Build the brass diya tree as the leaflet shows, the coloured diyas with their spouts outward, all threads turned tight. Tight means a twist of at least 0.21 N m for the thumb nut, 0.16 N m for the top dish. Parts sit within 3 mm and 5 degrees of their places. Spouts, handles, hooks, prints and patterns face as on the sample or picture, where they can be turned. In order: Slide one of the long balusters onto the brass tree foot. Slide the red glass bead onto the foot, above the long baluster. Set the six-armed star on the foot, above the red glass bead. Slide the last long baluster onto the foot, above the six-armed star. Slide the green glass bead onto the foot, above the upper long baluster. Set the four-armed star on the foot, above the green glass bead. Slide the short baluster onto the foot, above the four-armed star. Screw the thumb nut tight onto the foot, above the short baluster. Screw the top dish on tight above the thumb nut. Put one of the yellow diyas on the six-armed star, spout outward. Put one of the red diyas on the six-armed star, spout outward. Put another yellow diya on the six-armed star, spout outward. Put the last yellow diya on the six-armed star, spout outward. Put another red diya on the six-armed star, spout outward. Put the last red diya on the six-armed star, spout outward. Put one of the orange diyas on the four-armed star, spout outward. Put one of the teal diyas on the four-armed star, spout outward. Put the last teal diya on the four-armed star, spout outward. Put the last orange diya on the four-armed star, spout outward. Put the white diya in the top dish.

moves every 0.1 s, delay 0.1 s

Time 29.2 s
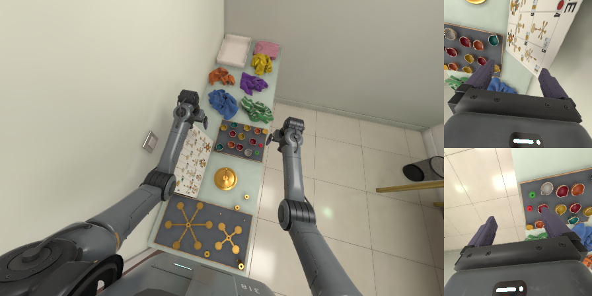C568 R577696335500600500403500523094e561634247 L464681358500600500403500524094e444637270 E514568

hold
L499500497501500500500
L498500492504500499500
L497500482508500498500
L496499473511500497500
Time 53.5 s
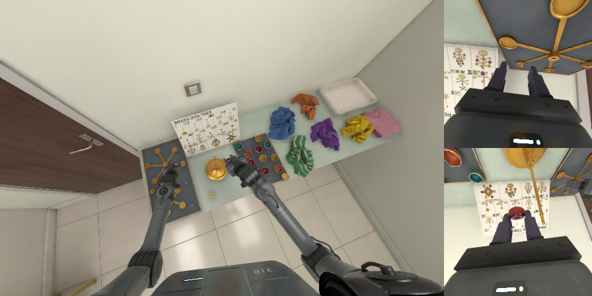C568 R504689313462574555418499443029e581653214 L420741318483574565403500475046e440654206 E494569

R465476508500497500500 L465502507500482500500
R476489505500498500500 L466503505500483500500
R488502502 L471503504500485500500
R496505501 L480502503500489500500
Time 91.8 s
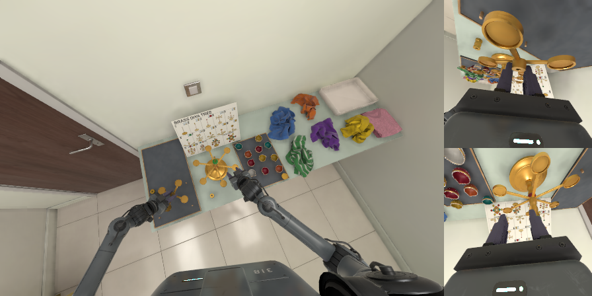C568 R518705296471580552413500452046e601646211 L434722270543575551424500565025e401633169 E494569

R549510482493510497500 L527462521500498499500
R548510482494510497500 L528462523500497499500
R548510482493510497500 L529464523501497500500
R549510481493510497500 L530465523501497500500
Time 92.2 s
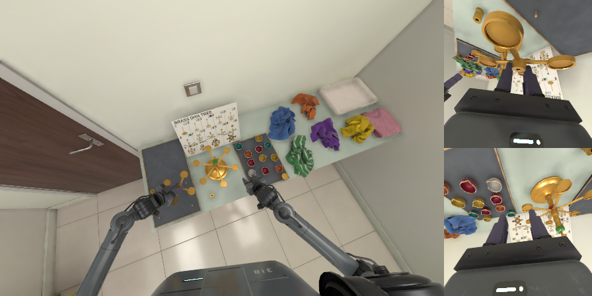C568 R540709288482587547406499466046e611640202 L447705279541575553421500561025e402635170 E494569

R549510482493510498500 L531466524500497500500
R548510482493509498500e516482484 L532467524500497500500
R544509483494509498500e514483487 L533469525501497499500
R539508484494508499500 L534471525500497499500
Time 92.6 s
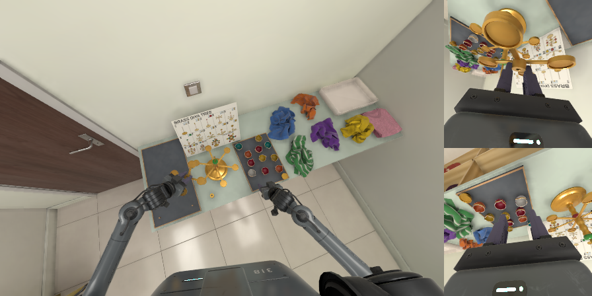C568 R562713280492592539402500480046e619632194 L460690290538575555418500557025e407641178 E494569

R529506488495506500500 L535475526500496500500
R518504494497504500500 L536478529501496500500
R509502496 L538484529500496499500
L539489529500496500500
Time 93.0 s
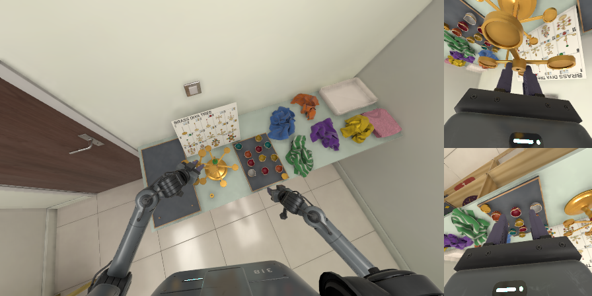C568 R574716276495594534401499488046e622627189 L478680304535574557414500551025e421650195 E494569

L537495528501497500500
L532501524501497500500
L519507515500498500500
L508510506
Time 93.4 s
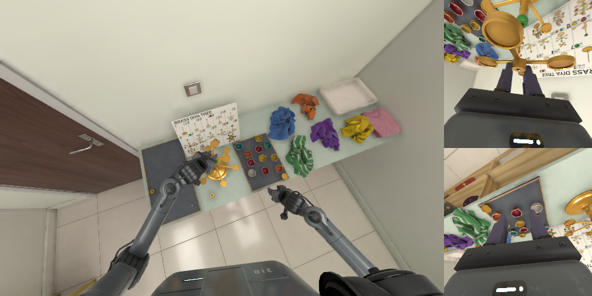C568 R574716276495594534401500488046e622627189 L492680315532574559412500548025e428652207 E494569

L501508501
hold
L500500500
hold
hold
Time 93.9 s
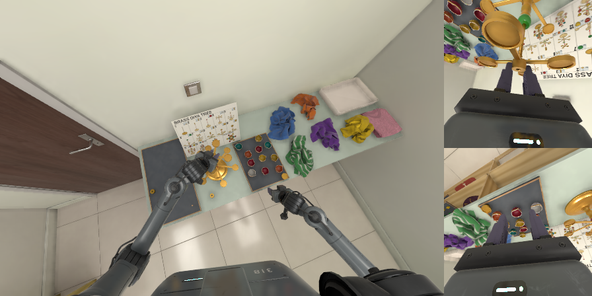C568 R574716276495594534401499488046e622627189 L492682315532574559412500548025e427652207 E494569

hold
L500501500
L500503500500499500500
L500505500
L500506500
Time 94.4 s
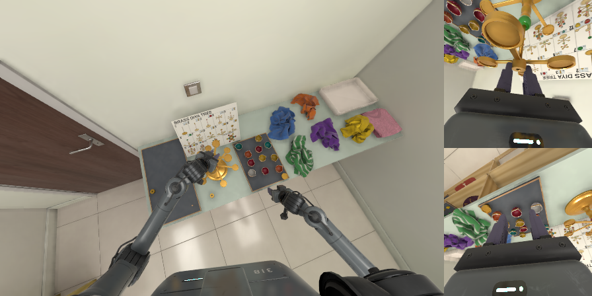C568 R574716276495594534401499488046e622627189 L492684315531574559412500547025e427652207 E494569

L500505500
L500503500
L500502500
hold
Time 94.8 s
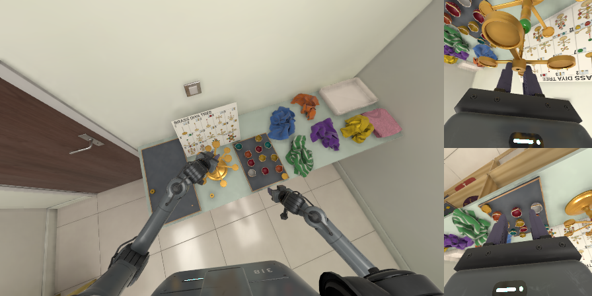C568 R574716276495594534401499488046e622627189 L492686315531574559412500547025e427652207 E494569

L500499500
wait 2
L500502500
L500507500
L500510500
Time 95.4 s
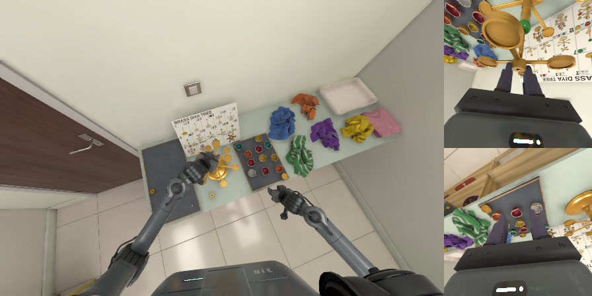C568 R574716276495594534401499488046e622627189 L492686315531574559412500547025e427652207 E494569

L499511500
L499510500
L500508499
hold
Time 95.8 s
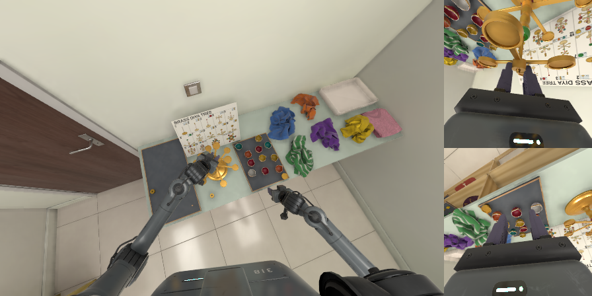C568 R574716276495594534401499488046e622627189 L492691315531574559412500547025e426651207 E494569

L500501499
hold
hold
L500506500
L500514500
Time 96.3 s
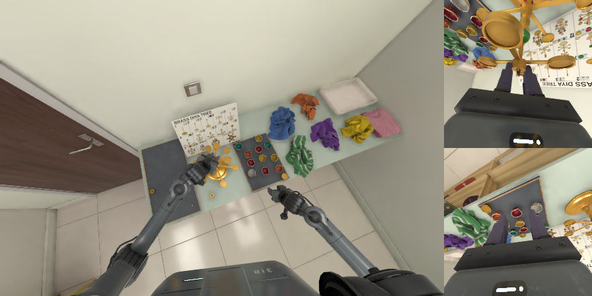C568 R574716276495594534401499488046e622627189 L492692315531574559412500547025e426651207 E494569

L500521500
L500525499
L499521499
L500514499
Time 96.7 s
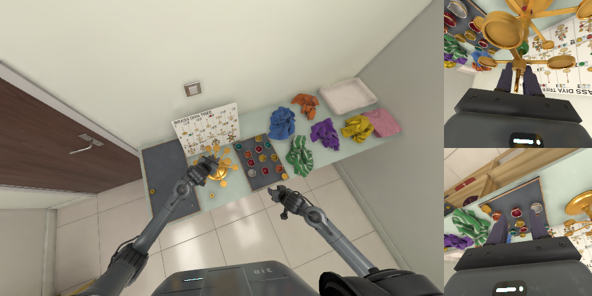C568 R574716276495594534401499488046e622627189 L492701315531574559412500547025e426652207 E494569

L500506499
hold
hold
L500501500500500500516
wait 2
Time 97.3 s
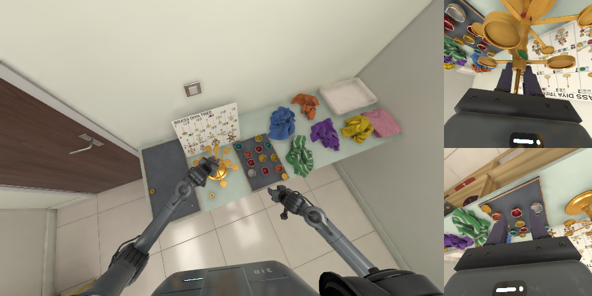C568 R574716276495594534401499488046e622627189 L492705315531574559412500547025e426652208 E494569

hold
hold
hold
L498497497
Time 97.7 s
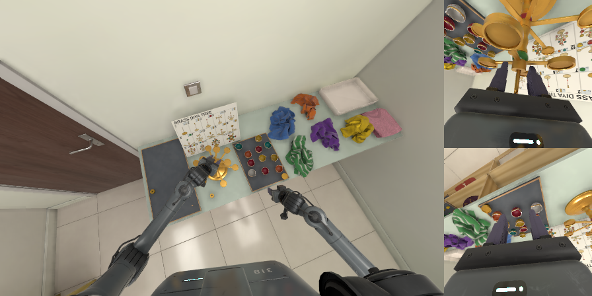C568 R574716276495594534401499488046e622627189 L492705315531574559412500547041e426652208 E494569

L495494491
L490489482
L485483472
L485487463500500500504
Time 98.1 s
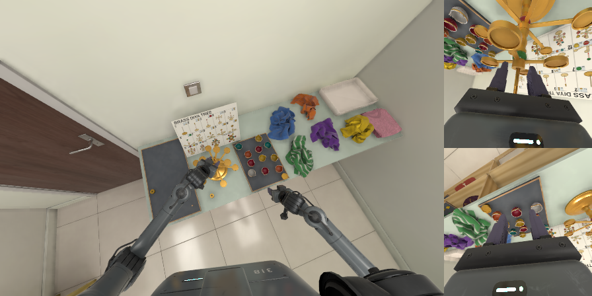C568 R574716276495594534401499488046e622627189 L489701309531574559412500547041e421650200 E494569

L490498455500499500500
L496513453500498500500
L499527457500497500500
L501538465500497500500
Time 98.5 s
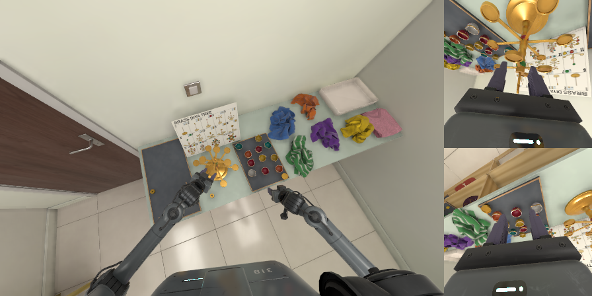C568 R574716276495594534401499488046e622627189 L486703290530574560411500545045e415646185 E494569

L501545473
L501549478500499500500
L500550480
L501548481500499500500
